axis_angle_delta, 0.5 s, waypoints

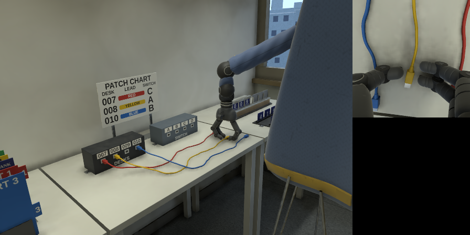R 662 -381 3, 0 0 -100, 99 11 0, 27, tips 0 -26 159, 15 24 160, -15 24 160. Base. Camera -127 712 565, 69 -65 -31, -69 -72 -5

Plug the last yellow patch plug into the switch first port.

position: 0.0 0.0 0.0; gripper: 1.1; thumb: 0.0 0.7 0.0; index: 0.0 -1.0 0.0; middle: 0.0 -1.0 0.0
base: 0.0 0.0 0.0
